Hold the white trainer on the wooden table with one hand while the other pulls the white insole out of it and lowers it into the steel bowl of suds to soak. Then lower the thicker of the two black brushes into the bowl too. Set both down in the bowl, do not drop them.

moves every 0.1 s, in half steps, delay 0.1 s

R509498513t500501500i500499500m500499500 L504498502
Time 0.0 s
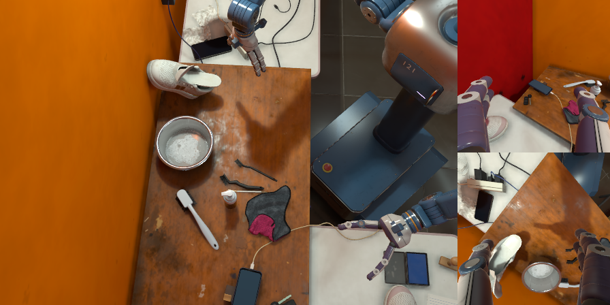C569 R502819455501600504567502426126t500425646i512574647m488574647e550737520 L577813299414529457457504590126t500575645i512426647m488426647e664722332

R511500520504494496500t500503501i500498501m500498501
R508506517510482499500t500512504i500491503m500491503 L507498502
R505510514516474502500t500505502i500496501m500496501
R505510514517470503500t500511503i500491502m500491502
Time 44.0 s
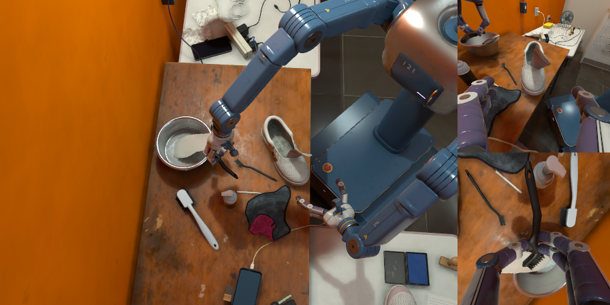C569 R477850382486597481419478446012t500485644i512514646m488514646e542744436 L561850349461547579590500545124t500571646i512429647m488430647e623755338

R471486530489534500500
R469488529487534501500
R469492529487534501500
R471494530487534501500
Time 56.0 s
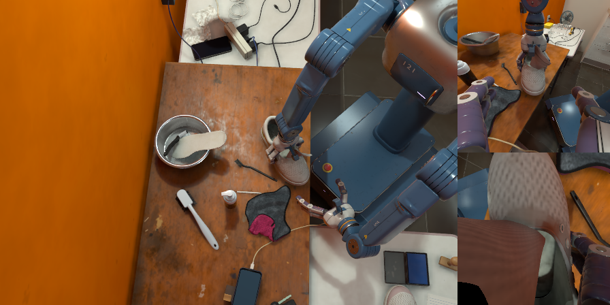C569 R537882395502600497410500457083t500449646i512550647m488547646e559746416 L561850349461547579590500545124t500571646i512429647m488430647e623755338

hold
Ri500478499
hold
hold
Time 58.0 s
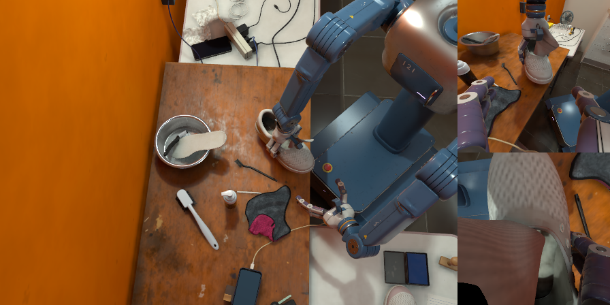C569 R536872402506600500427504432082t500449645i512550647m488546646e559736422 L561850349461547579590500545124t500571646i512429647m488430647e623755338

R500488530503462497500
R499490528504462496500
R498490527503462494500
R498490527502462496500
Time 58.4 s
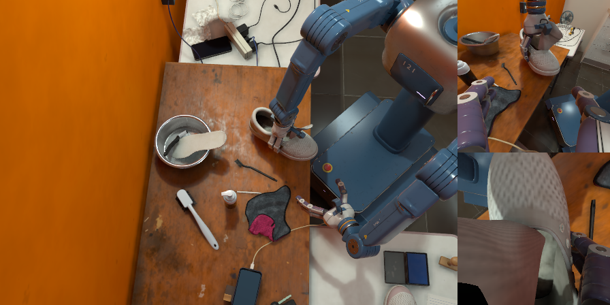C569 R535870408508600504450507414082t500449645i512550647m488546646e555735427 L561850349461547579590500545124t500571646i512429647m488430647e623755338

R496490528503462497500
R495490530503464497500
R495490530503464497500
R492490529503462497500
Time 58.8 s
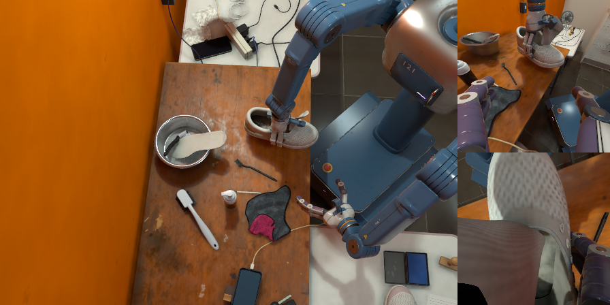C569 R533868414510599508477510403082t500449645i512550647m488546646e552733432 L561850349461547579590500545124t500571646i512429647m488430647e623755338

R491490528503462497500
R491490531503462497500
R489492532503464497500
R488492531503464497500
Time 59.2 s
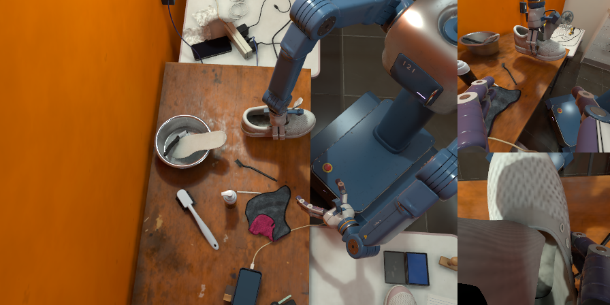C569 R531867420510599512507511401082t500449645i512550647m488546646e549732437 L561850349461547579590500545124t500571646i512429647m488430647e623755338

R486492529504462499500
R485492531504462499500
R483492532504464499500
R483492532503464500500
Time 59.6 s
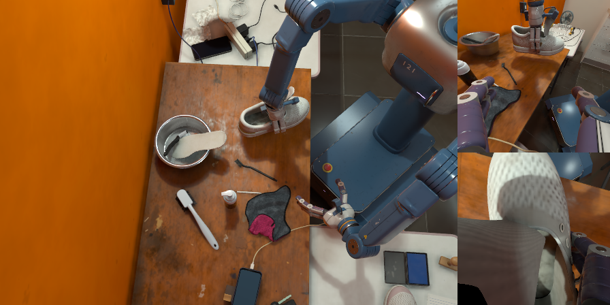C569 R527866426508598516535513407082t500449645i512550647m488546646e546732442 L561850349461547579590500545124t500571646i512429647m488430647e623755338

R482494531503462500500
R481494532504462499500
R479494533504462499500
R479494530503464500500
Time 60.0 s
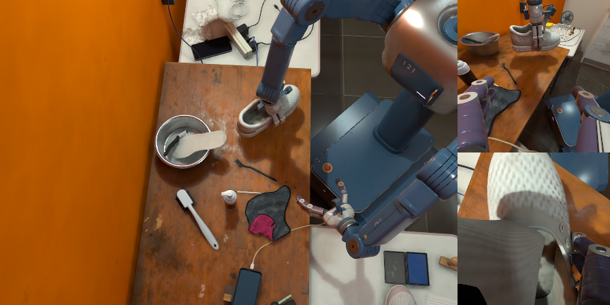C569 R522865431504598519561513422082t500449645i512550647m488546646e543732448 L561850349461547579590500545124t500571646i512429647m488430647e623755338

R479494530504464502500
R478494532504462502500
R476494530506462500500
R475494532506462500500
